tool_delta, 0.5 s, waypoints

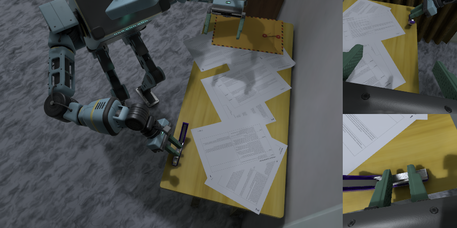R 17 943 373, 65 71 -28, -29 -10 -95, 24. L 186 746 761, -22 50 -84, -95 7 29, 110. Camera 986, 0 87 49, 100 0 0

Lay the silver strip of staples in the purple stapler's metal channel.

R497499503500501500498 L500500500
